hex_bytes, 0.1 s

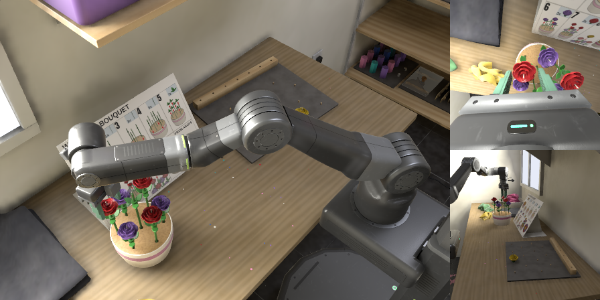R -290 931 627, 0 100 0, 44 0 90, 56. Base. Camera 1988, 0 76 65, 100 0 0

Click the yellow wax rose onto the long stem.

80080C778800800800746800800800
